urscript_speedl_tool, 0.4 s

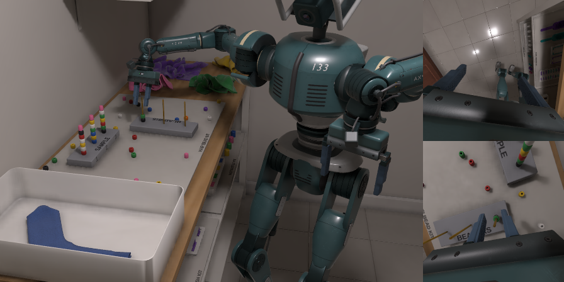R -263 683 1648, -13 92 -36, -95 -1 31, 33. L 303 528 857, 0 100 0, -77 0 64, 110. Base. Camera 805, 0 46 89, 100 -1 0

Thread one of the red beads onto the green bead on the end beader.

speedl(in_tool([0.137, -0.019, 0.103, -0.21, -0.01, 0.55]), a=5) # right
rq_move(179) # right
speedl(in_tool([0.000, 0.000, 0.000, 0.00, 0.00, 0.00]), a=5) # left
rq_move(0) # left
set_base([0.000, 0.000, 0.000])
